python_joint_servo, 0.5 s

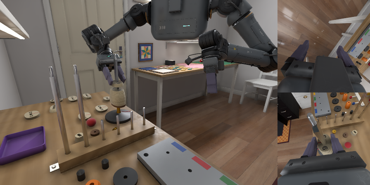R joints 33 53 -41 115 -53 -13 -117, 493 -130 168, 38 64 -67, 86 -51 0, 45. L joints 0 43 -43 142 30 -108 111, 329 224 123, 31 18 -93, 95 -10 30, 94. Torso joints 424. Base. Camera 962 201 297, -85 -42 -31, -44 90 -2
right.servo_j([0.569, 0.923, -0.710, 2.013, -0.934, -0.222, -2.036])
right.gripper.move(0.045)
left.servo_j([-0.008, 0.752, -0.750, 2.476, 0.516, -1.888, 1.930])
left.gripper.move(0.094)
torso.move(0.424)
base.move(0.000, 0.000, 0.000)

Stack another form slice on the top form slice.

right.servo_j([0.533, 0.916, -0.726, 1.989, -0.887, -0.232, -2.087])
right.gripper.move(0.060)
left.servo_j([-0.009, 0.753, -0.750, 2.477, 0.516, -1.888, 1.930])
